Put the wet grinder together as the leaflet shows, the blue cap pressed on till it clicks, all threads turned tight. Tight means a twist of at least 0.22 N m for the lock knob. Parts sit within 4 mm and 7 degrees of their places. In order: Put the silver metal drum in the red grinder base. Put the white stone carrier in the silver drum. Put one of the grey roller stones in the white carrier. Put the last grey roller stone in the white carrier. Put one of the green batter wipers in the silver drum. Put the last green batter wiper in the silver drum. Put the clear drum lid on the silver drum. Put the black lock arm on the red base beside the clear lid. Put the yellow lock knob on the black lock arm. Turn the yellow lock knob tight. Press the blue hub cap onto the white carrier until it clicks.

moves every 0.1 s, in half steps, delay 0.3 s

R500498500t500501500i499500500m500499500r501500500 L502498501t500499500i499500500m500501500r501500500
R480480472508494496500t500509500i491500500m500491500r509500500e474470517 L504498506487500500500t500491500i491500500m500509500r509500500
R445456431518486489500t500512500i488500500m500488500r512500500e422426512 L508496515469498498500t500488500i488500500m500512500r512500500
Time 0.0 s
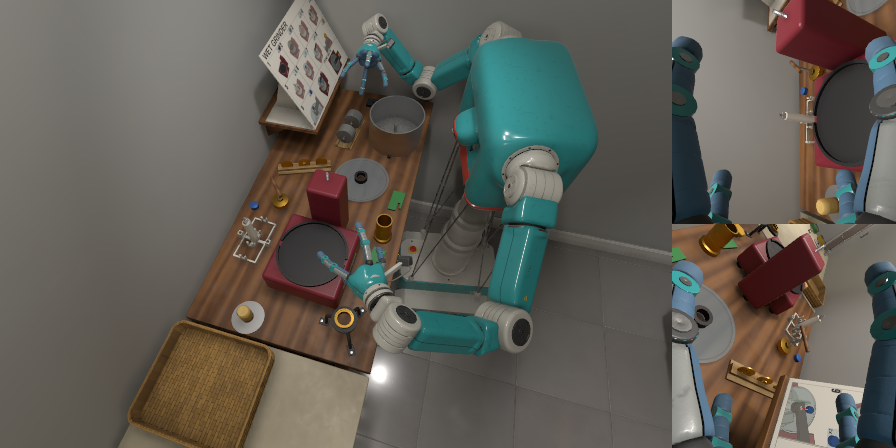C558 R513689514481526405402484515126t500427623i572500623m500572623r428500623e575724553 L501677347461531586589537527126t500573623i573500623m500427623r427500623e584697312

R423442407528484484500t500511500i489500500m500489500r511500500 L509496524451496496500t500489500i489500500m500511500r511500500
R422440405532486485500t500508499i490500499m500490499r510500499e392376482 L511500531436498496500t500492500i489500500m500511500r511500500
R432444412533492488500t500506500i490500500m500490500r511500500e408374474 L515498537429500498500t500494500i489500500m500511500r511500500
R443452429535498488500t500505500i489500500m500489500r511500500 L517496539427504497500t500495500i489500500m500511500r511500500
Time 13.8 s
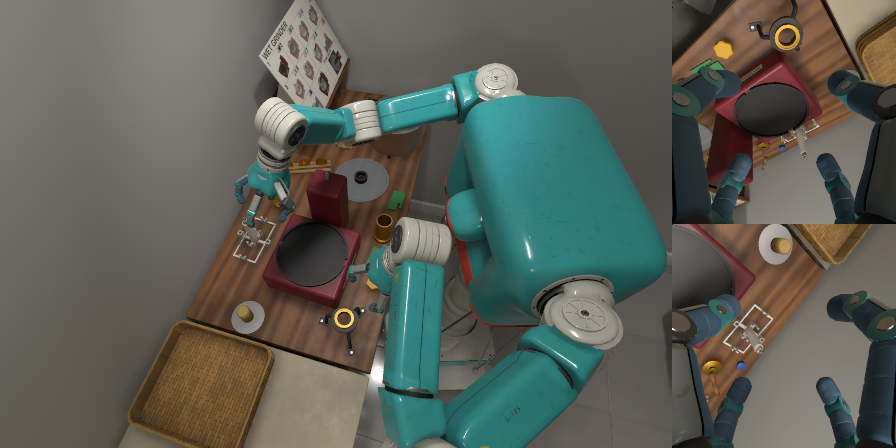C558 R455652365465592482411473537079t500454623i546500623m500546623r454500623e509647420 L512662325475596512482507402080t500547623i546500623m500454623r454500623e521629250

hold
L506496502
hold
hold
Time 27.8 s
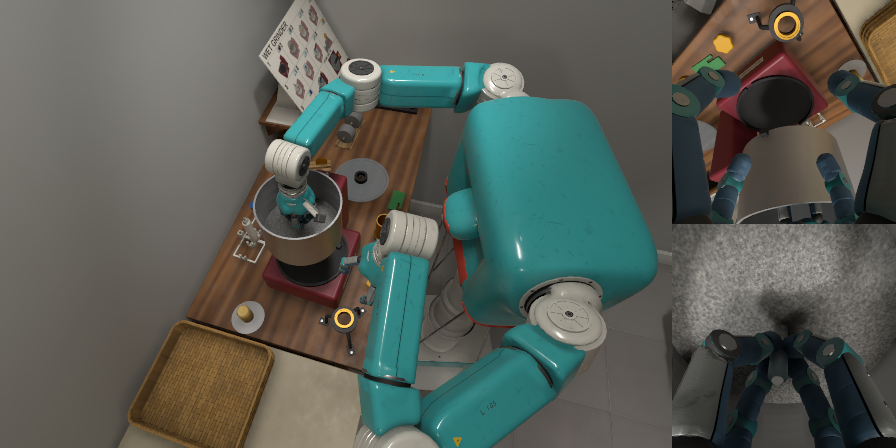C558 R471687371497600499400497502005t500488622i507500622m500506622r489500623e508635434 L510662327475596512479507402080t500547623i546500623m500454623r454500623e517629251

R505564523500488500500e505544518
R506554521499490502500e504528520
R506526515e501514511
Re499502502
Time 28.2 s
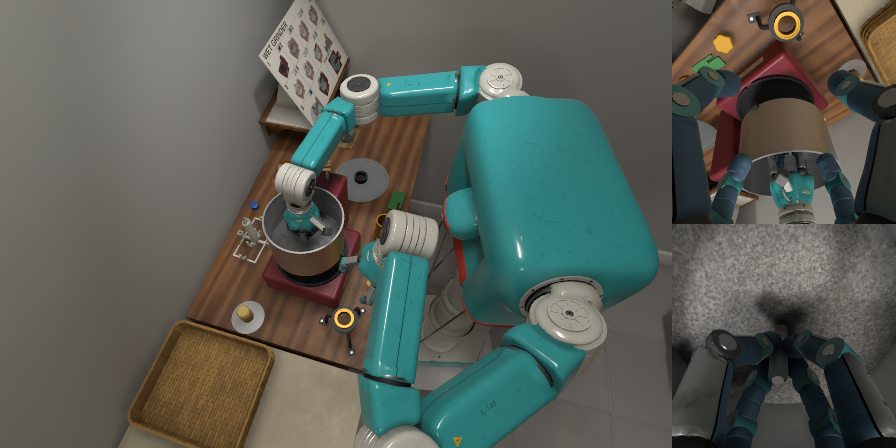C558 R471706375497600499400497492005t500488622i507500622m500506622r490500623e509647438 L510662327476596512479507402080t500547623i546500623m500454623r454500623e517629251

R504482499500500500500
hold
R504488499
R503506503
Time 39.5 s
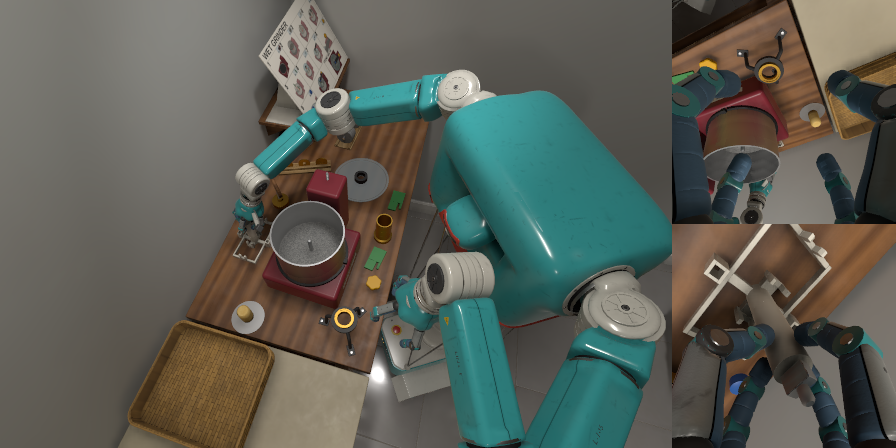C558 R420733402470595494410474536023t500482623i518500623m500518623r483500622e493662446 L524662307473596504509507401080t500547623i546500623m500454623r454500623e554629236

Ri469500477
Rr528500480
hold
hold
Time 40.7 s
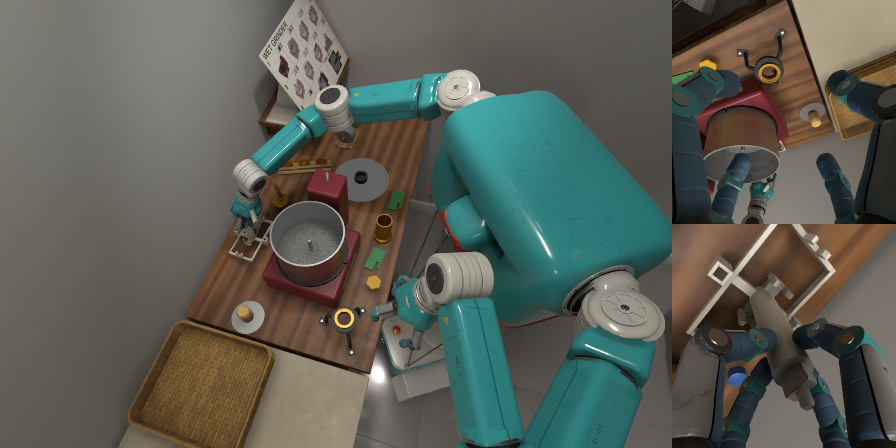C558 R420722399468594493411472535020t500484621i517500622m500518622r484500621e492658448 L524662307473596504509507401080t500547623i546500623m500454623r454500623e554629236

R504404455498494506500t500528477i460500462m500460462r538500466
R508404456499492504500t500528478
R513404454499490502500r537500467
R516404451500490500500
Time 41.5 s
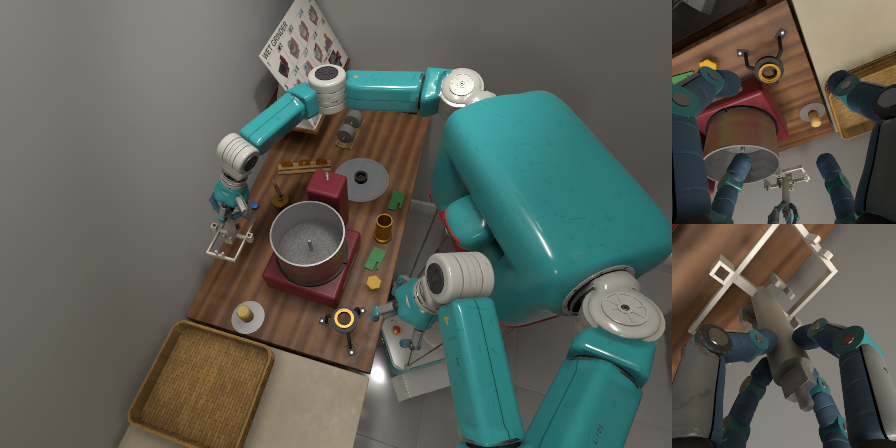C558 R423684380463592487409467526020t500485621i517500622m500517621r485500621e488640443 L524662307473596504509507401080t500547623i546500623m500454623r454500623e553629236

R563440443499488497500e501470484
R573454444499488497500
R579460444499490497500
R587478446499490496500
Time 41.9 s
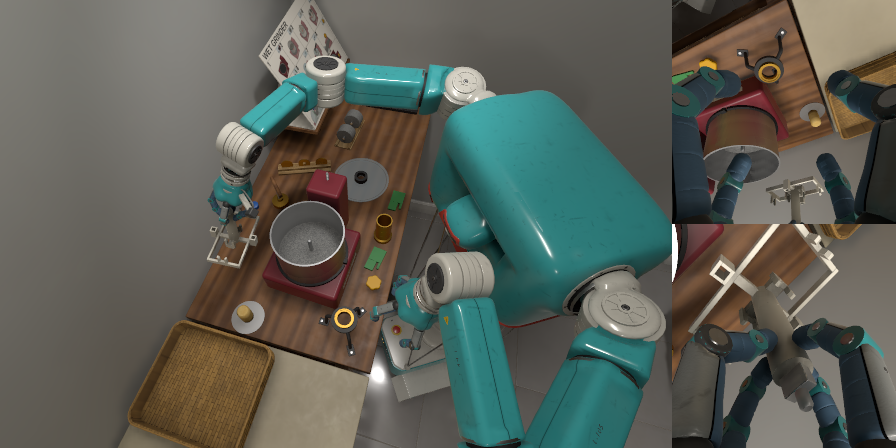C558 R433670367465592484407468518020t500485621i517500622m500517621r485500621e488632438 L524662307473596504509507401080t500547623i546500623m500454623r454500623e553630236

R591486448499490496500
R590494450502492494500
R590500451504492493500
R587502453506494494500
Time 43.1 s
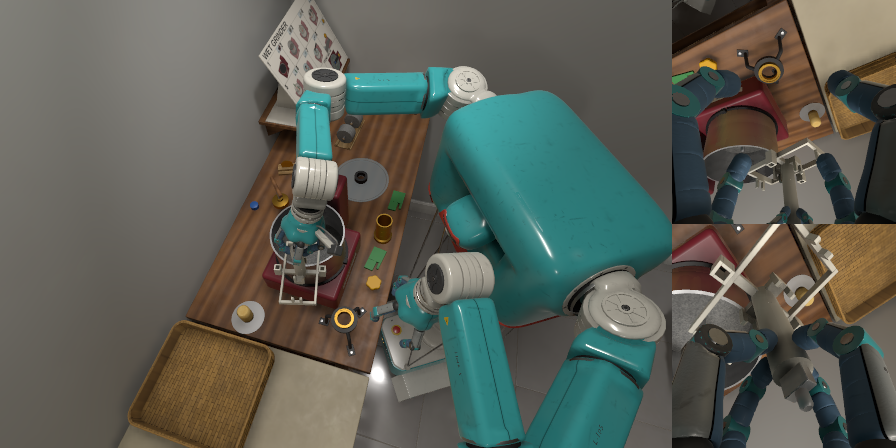C558 R473666343474595485403474504020t500485621i517500622m500517621r485500621e488628422 L524662307473596504509507401080t500547623i546500623m500454623r454500623e553629236

Ri460501462m501460462r537501468 B500500475
R503496503i460501462m501460462r537501468 B500500458
R503496505i460501462m501460462r537501468 B500498446
Ri460501462m501460462r537501468 L499498502 B500496440
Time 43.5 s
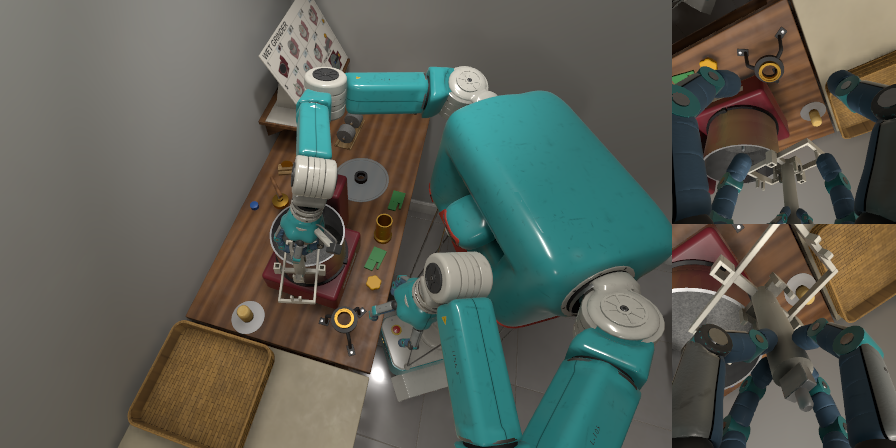C558 R472666348473595487404474509020t500485621i517500621m500517621r485500621e490628425 L522662310473596506504507400080t500547623i546500623m500454623r454500623e549629237

Ri460501462m501460462r537501468 L497498501 B500495437
R499496502500502500500i460501462m501460462r537501468 B500493441
R502496501i460501462m501460462r537501468 B501490453
Ri460501462m502460462r537501468 B501488469
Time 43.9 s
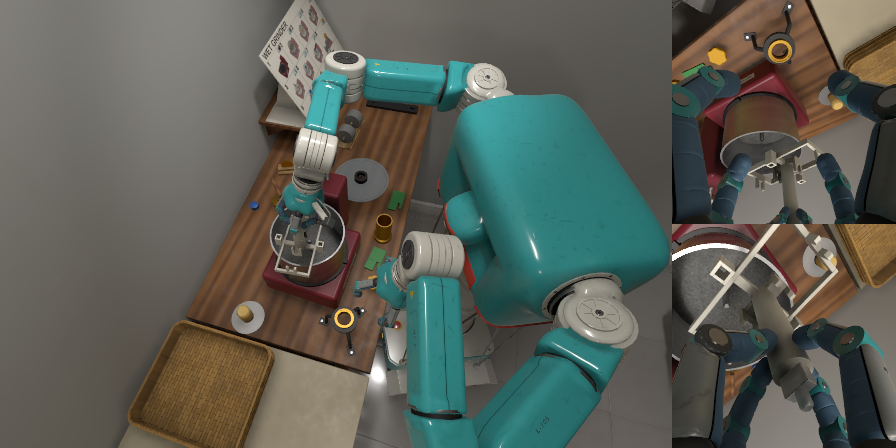C558 R472665366472595491406474524020t500485621i517500621m500517621r485500621e502628440 L514662320474596510489507401080t500547623i546500623m500454623r454500623e528629245

R499498497i460501462m502460462r537501469 B500486490
R502496494i460501462m502460462r537501469 L501498496
R508494496502498501500i460501462m502460462r537501469e501492498
R506494500i460501462m502460462r537501469
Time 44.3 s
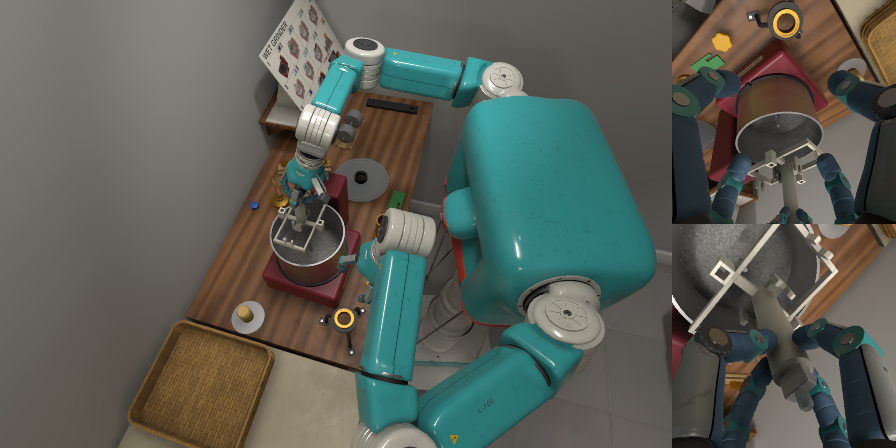C558 R471666378471595494410475535019t500485621i517500621m500517621r485500621e510628448 L508662328476596512479507403080t500547623i546500623m500454623r454500623e515629252

R501496503500500500500i460501462m502460462r537501469
Ri460501462m502460462r537502469
Ri460501462m502460462r537502469
Ri460501461m502460461r537502469
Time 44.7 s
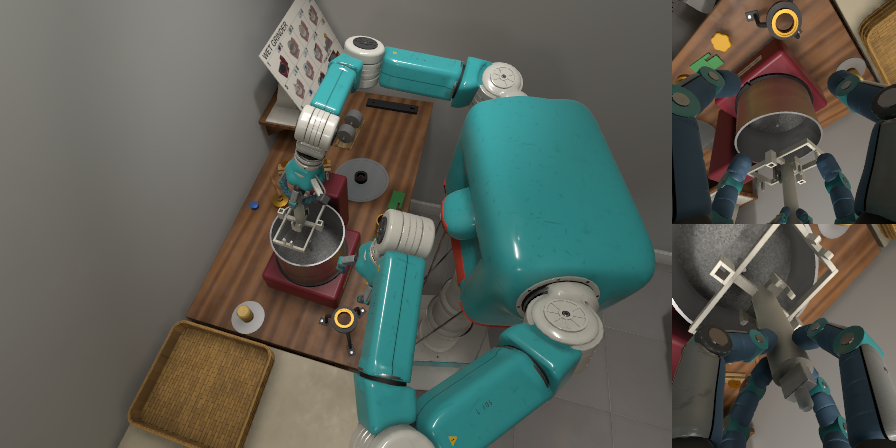C558 R471665377471595494409474533020t500485621i517500621m500517621r485500621e509627448 L508662327475596512479507403080t500547623i546500623m500454623r454500623e515629251

Ri460501461m502459461r537502469
Ri460501461m502459461r537502469
Ri460501461m502460461r537502469 B500500500
R504510499i460501461m502460461r537502469
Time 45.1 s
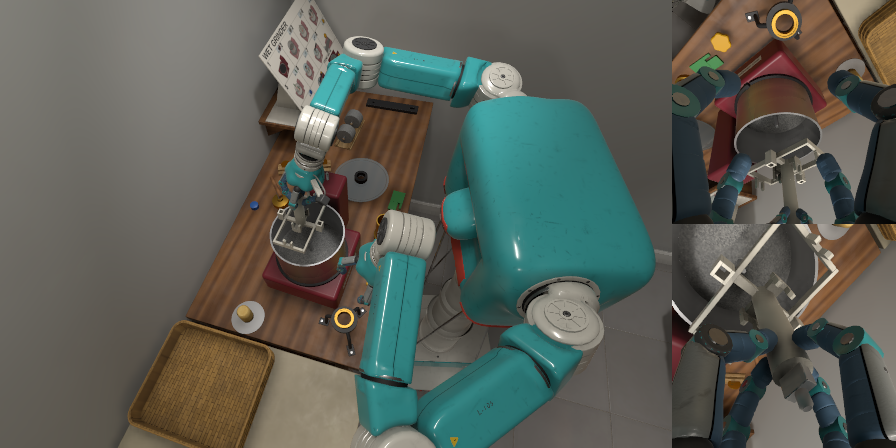C558 R471665377471595494409474533019t500485621i517500621m500517621r485500621e509627448 L509661327475596512479507402080t500547623i546500623m500454623r454500623e516629251

R504524501i460501461m502459461r537502469
R510528501i460501461m502460461r537502469
R510522501i460501461m502459461r537502469
R504516501i460501461m502459461r537502469
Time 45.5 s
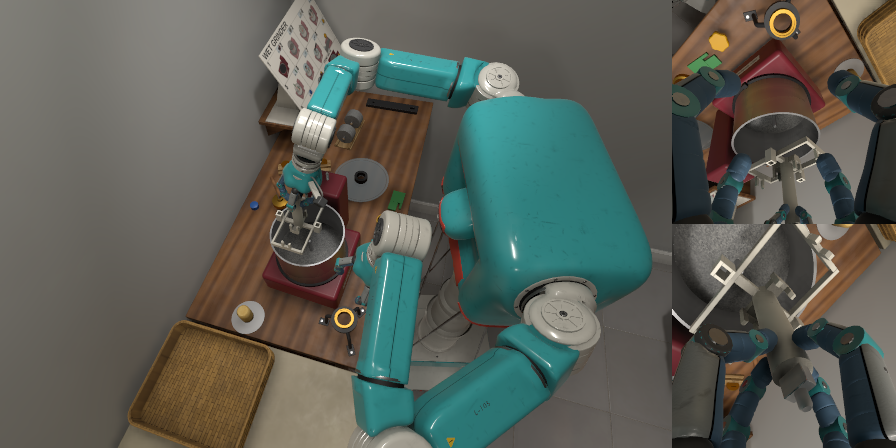C558 R471669377471596494409475533019t500485621i517500621m500517621r485500621e508629448 L508662327476596512480507402080t500547623i546500623m500454623r454500623e515629251

Ri460501461m502459461r537502469 L497498501
Ri460501461m502459461r537502469
Ri460501461m502459461r536502469
Ri460502461m502459461r536502469
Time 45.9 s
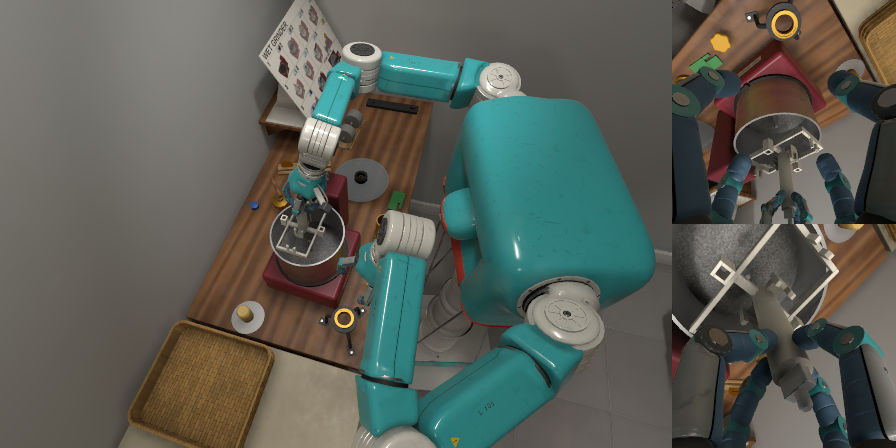C558 R472673377471596494409475533019t500485621i517500621m500517621r485500621e508631448 L508662327475596512479507402080t500547623i546500623m500454623r454500623e516629251

Ri460502461m502459461r536502470 L504498499
R503504499i460502461m502459461r536502470 L503498499
R503520499499500497500t501527479i460502461m502459461r536502470
R505534497500500494500t501527479i460502461m502459461r536502470
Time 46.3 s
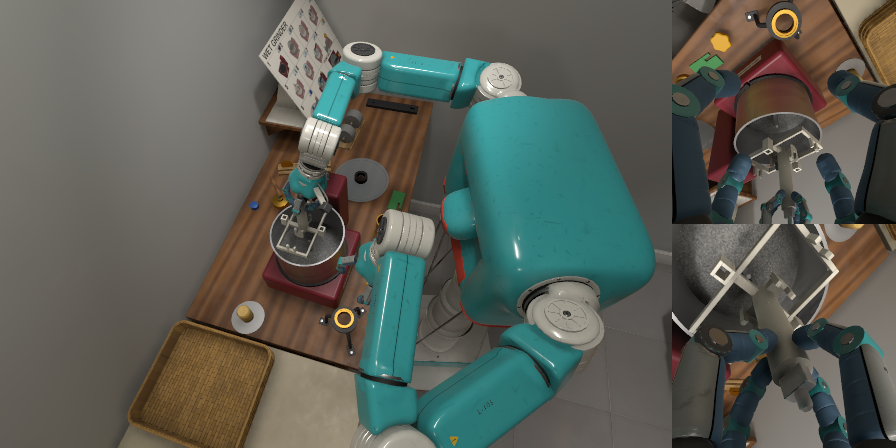C558 R472672377471595494409474533019t500485621i517500621m500517621r485500621e509631449 L509662327475596512479507402080t500547623i546500623m500454623r454500623e516629251

R504538499500500494500t501527479i460502461m502459461r536502470
R504534499501500496500t501527479i460502461m502459461r536502470
R504532499501500496500t501527479i460502461m502459461r536502470
R503528499t501527479i460502460m502459460r536502470
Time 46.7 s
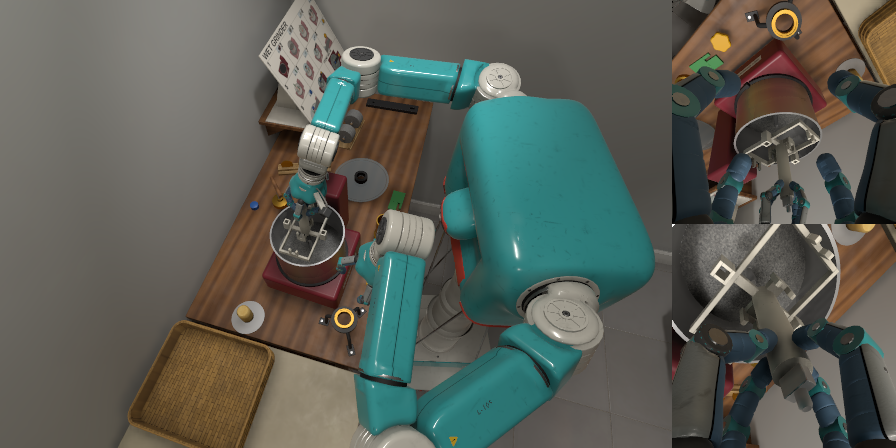C558 R472681377475597494408478533019t500485621i517500621m500517621r485500621e508635448 L509662327475596512479507402080t500547623i546500623m500454623r454500623e516629251

R502528501t501527479i460502460m502459460r536502470
R502526501t501527479i460502460m502459460r536502470
R504524501t501527479i460502460m502459460r536502470
R504524501t501527479i460502460m502459460r536502470
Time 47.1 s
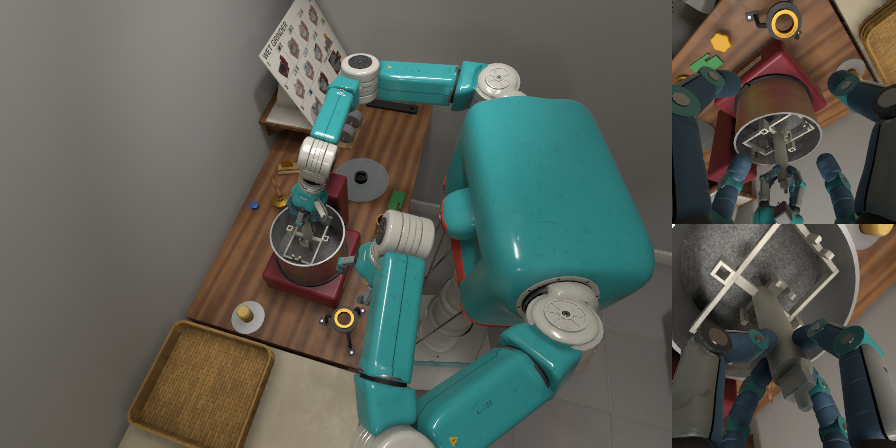C558 R473687377476597495408479533019t500485621i517500621m500517621r484500621e508640448 L509662327475596512479507402080t500547623i546500623m500454623r454500623e516629251

R503526499t501527479i460502460m502459460r536502470
R503524499t501527479i460502460m502459460r536502470
R502526501t501527479i460502460m502459460r536502470
R502524501t501527479i460502460m502459460r536502470e501508503
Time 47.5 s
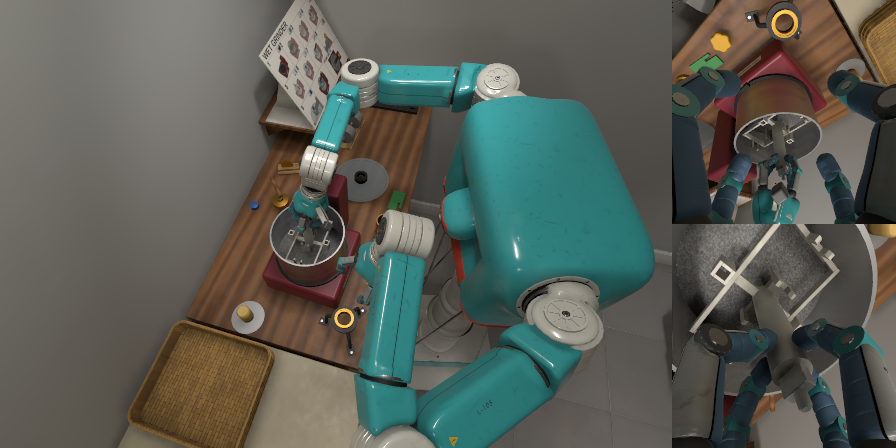C558 R473693377476597494408479533019t500485621i517500621m500517621r484500621e509643448 L509662327475596512479507402080t500547623i546500623m500454623r454500623e516629251

R502524501t501527479i460502460m502459460r536502470
R502518501t501527479i460502460m502459460r536502470
Rt501527479i460502460m502459460r536502470
Rt501527479i460502460m502459460r536502470
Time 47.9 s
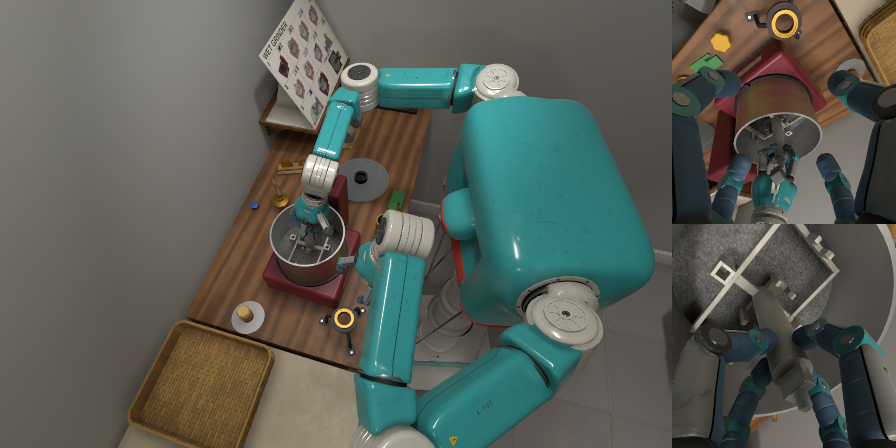C558 R473699377476597494408479533019t500485621i517500621m500517621r484500621e509646448 L509662327475596512479507402080t500547623i546500623m500454623r454500623e516629251

Rt501527479i460502460m502459460r536502470
Rt501527479i460502460m502459460r536502470
Rt500517490i473502481m502472481r523502486
Rt500502499i497500499m500497499r503500499
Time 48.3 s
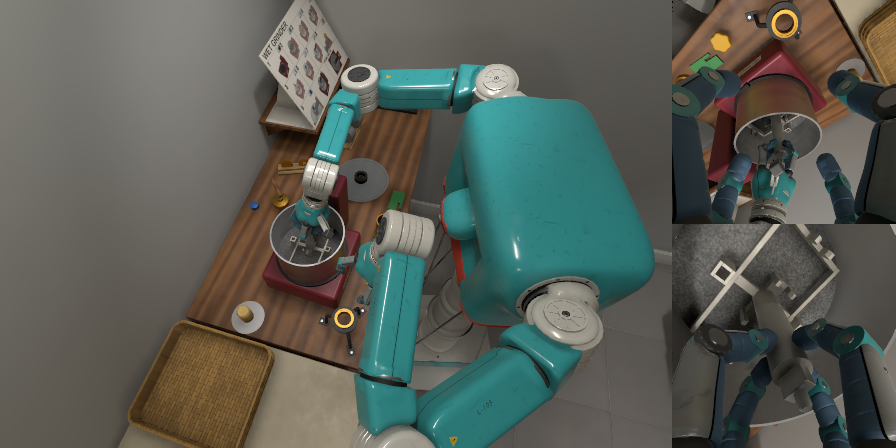C558 R473701377476597494408479533020t500485621i517500621m500517621r484500621e509647448 L509662327475596512479507402080t500547623i546500623m500454623r454500623e516629251

Rt500499500i501500500m500501500r499500500
R503498499t500498500i502500500m500502500r498500500
Rt500497500i502500500m500502500r497500500
R502498501500502500500t500493500i507500500m500506500r492500500
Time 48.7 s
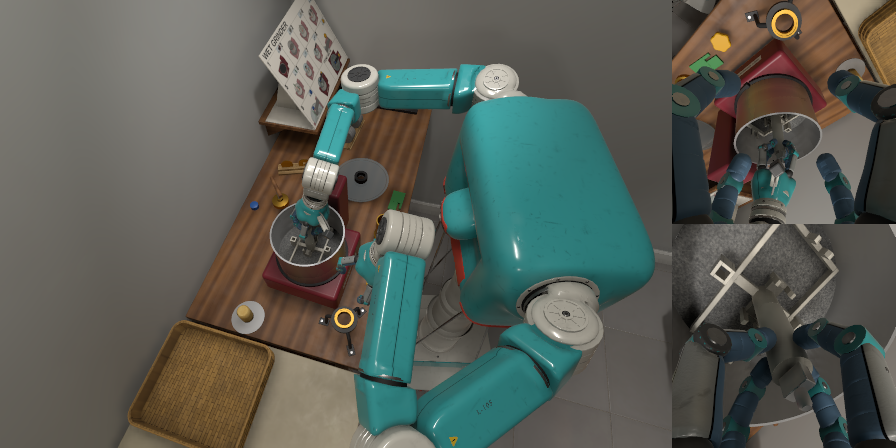C558 R473701377476597494408479533023t500483622i519500622m500519622r483500622e509647448 L509662327475596512479507402080t500547623i546500623m500454623r454500623e516629251

R504488501t500482501i518500501m500518501r481500501
R510464501t500482501i518500501m500518501r481500501
R516444503r486500501
R517436506500498500500
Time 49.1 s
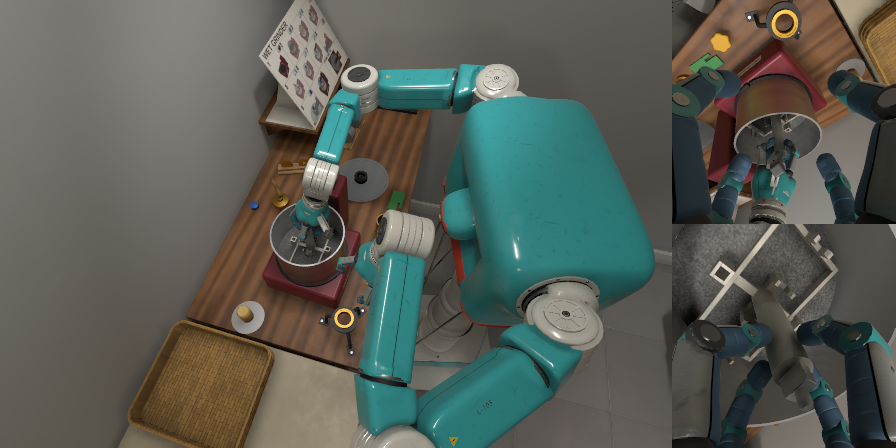C558 R473700377476597495408479534038t500474622i526500622m500526622r475500622e509646448 L509662327475596512479507402080t500547623i546500623m500454623r454500623e516629251

R520438517496498499500t500497500i503500500
R529442541489494501500r498500500
R536446564487492502500
R541452581489490501500
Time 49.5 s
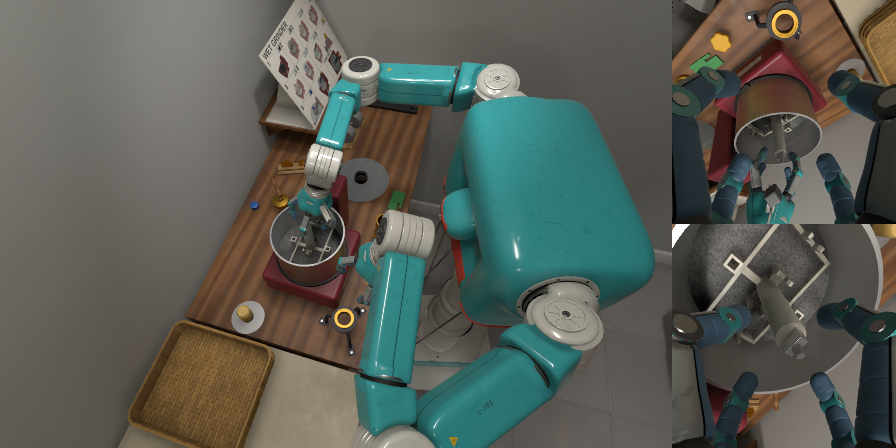C558 R476688379476597493408480533064t500461623i539500623m500539623r462500623e509640452 L509662327475596512479507402080t500547623i546500623m500454623r454500623e516629251

R543464586494488500500e550482597
R544472590500488500500
R543482592506488500500
R541494593510488501500
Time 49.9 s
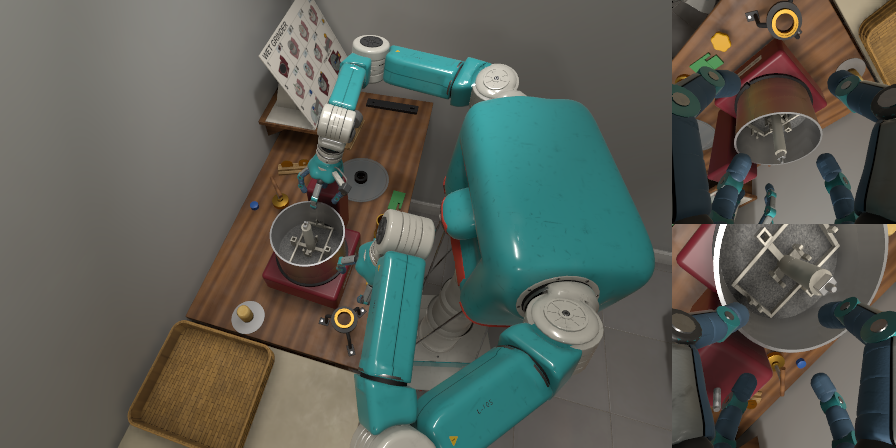C558 R484678395476596484406481528066t500460623i539500623m500539623r460500623e518637472 L509662327475596512479507402080t500547623i546500623m500454623r454500623e516629251

R538506595511486499500
R535518593513486500500
R531528592513484500500
R525534590513484500500
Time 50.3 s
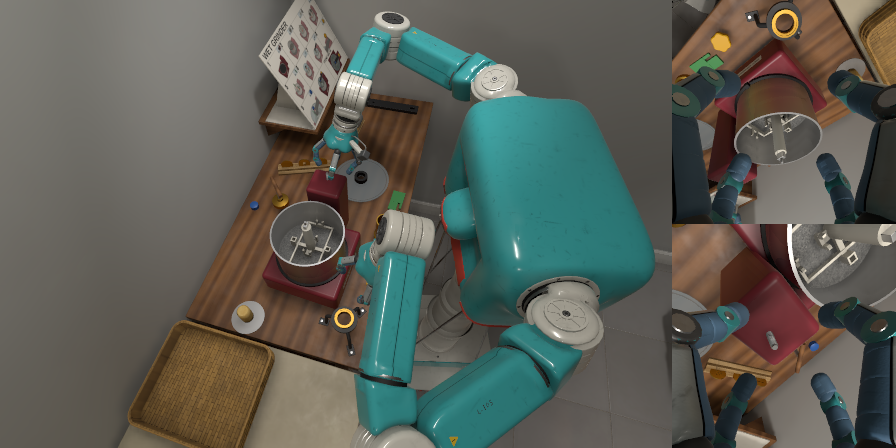C558 R493677415477596487404479517066t500460623i539500623m500539623r460500623e532634489 L509662327475596512479507402080t500547623i546500623m500454623r454500623e516629251

R521542591513484500500
R517548590513484500500
R513552588513484500500
R508552585513482500500
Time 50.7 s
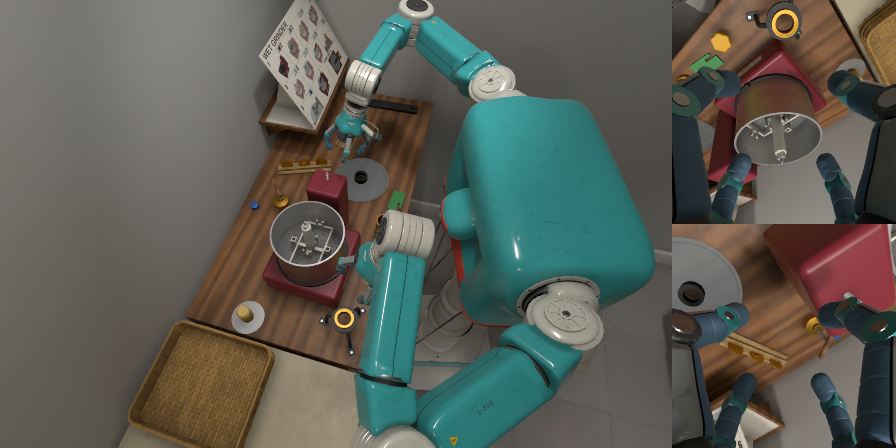C558 R499685435478597493402478504066t500460623i539500623m500539623r460500623e549633501 L509662327475596512479507402080t500547623i546500623m500454623r454500623e516629251

R504554583513482500500
R504556585513484500500
R502556585513484500500
R500554584513484500500
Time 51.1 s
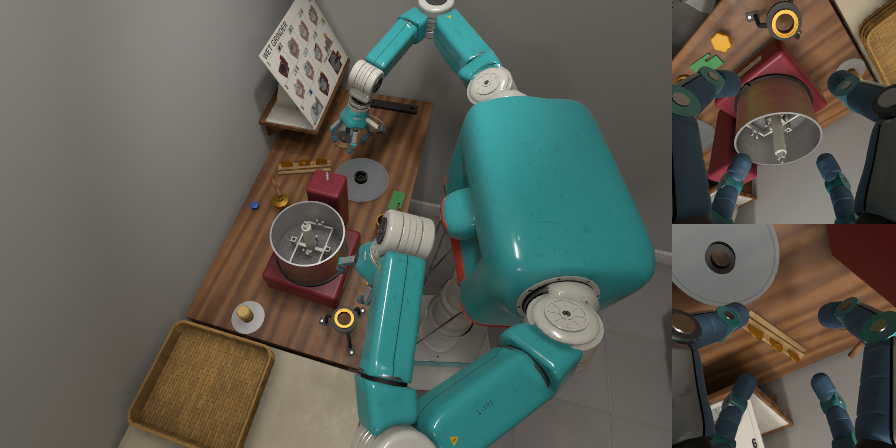C558 R501697455479598499403479489066t500460623i539500623m500539623r460500623e562632506 L509662327475596512479507402080t500547623i546500623m500454623r454500623e516629251

R499552586511484497500
R499552588511486497500
R500550589511486499500e512500502
R502546589513486500500
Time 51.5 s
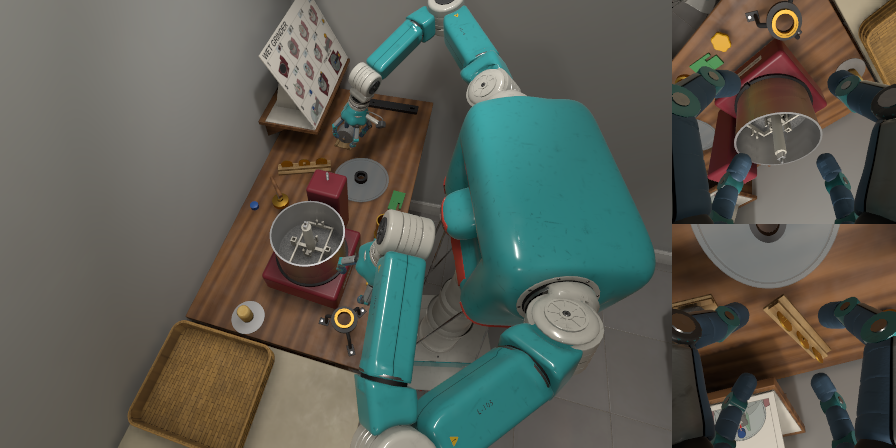C558 R501709474480598505405481475066t500460623i539500623m500539623r460500623e569632508 L509662327475596512479507402080t500547623i546500623m500454623r454500623e516629251

R502540589516488501500
R507540589518490502500
R509534583516492503500
R511524569513494504500
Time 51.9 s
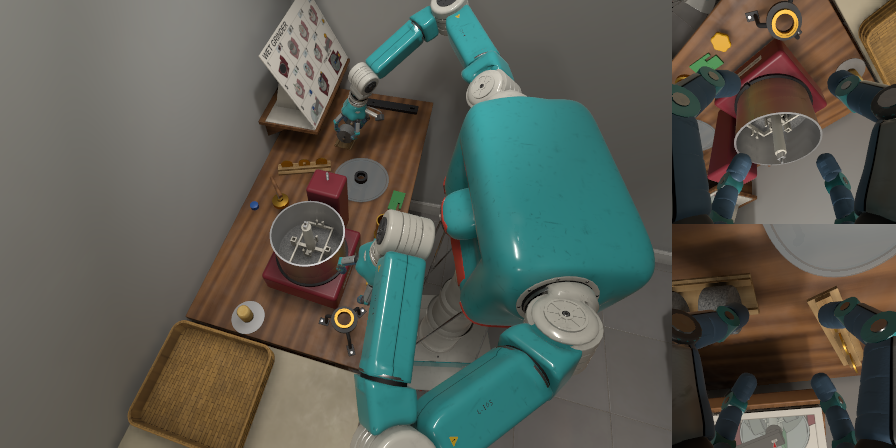C558 R501720493479597512408485464066t500460623i539500623m500539623r460500623e571633509 L509662327475596512479507402080t500547623i546500623m500454623r454500623e516629251

R508514547509498505500
R504504520
R503498505
hold
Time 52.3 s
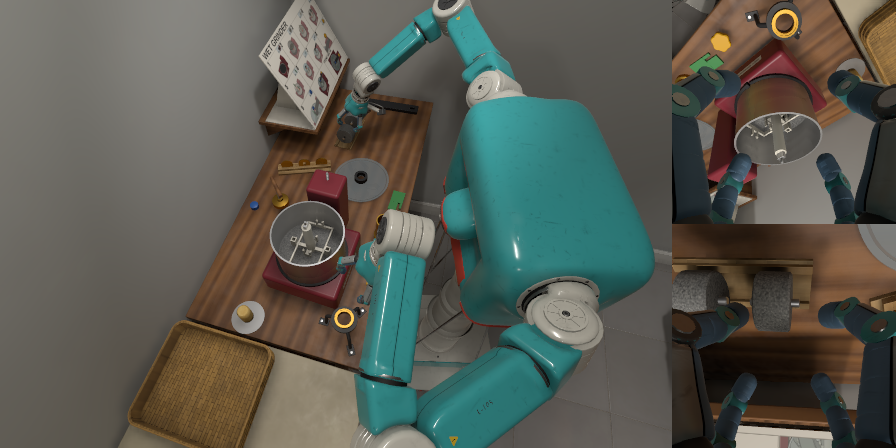C558 R502726509476595521410486458066t500460623i539500623m500539623r460500623e574634509 L509662327475596512479507402080t500547623i546500623m500454623r454500623e516629251

hold
R494526504497498501500
R488552511496498501500
R487558513496498501500
R488550511
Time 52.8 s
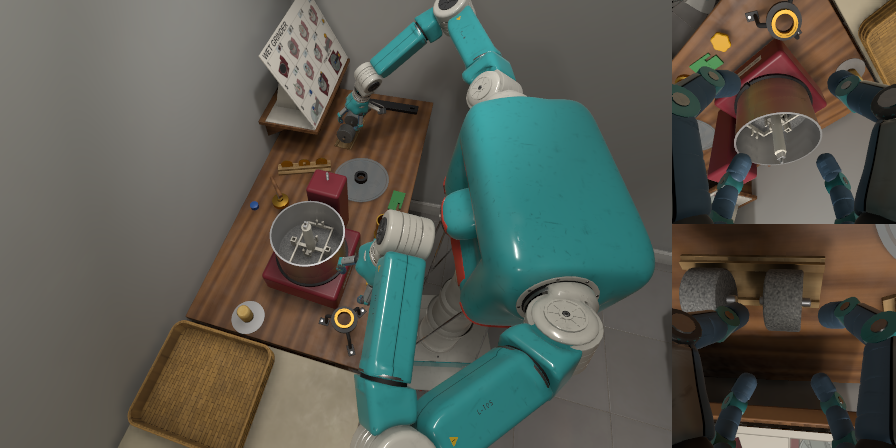C558 R502729510475595520410485458066t500460623i539500623m500539623r460500623e573636509 L509662327475596512479507402080t500547623i546500623m500454623r454500623e516629251

R491542508
R491534508
R494520504
hold
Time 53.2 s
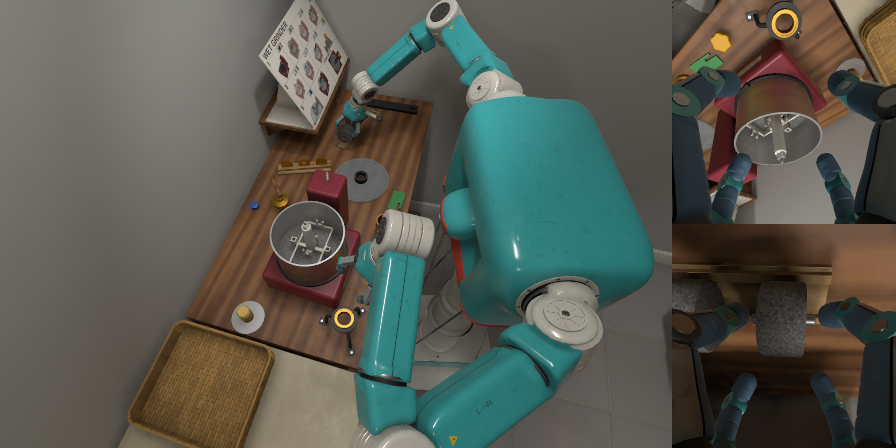C558 R499740512475595518411484458066t500460623i539500623m500539623r460500623e569644509 L509662327475596512479507402080t500547623i546500623m500454623r454500623e516629251

hold
hold
Rt500508500i492500500m500492500r508500500
Rt500511500i488500500m500488500r512500500
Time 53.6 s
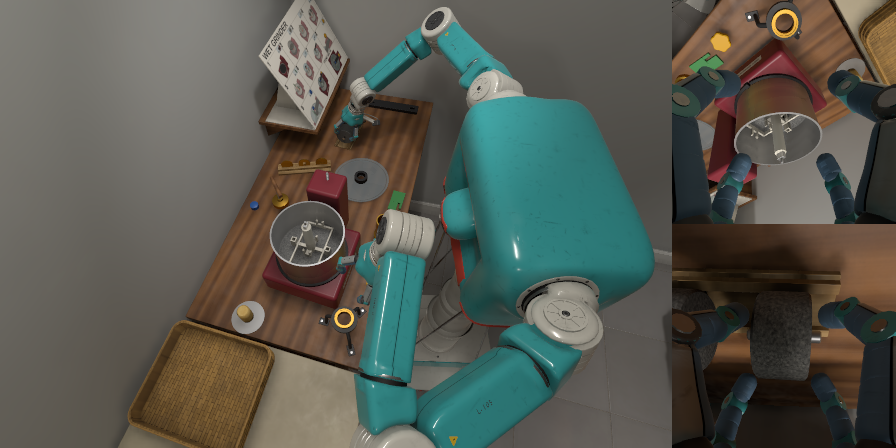C558 R498744513475595518411484458066t500460623i539500623m500539623r460500623e568647508 L509662327475596512479507402080t500547623i546500623m500454623r454500623e516629251

Rt500511500i488500500m500488500r512500500
Rt500505499i491500498m500492498r509500498
Rt500519492i471500487m500473488r530500487
R500498500497502501500t500532483i456500471m500458473r545500471
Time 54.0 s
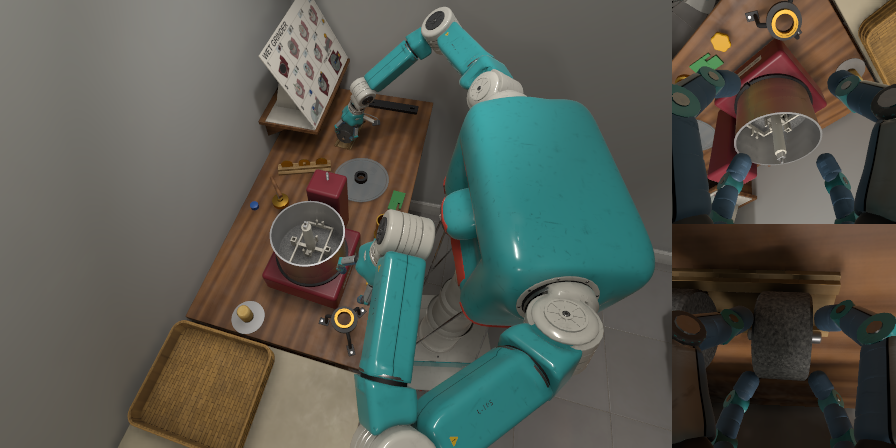C558 R498743513475595518411484458054t500466623i534500624m500533623r465500624e568646508 L509662327475596512479507402080t500547623i546500623m500454623r454500623e516629251

Rt500535480i454500467m500456469r548500467
R502496501500500500500t500533481m500456469r546500468
Rt500532482r546500469
R500492500
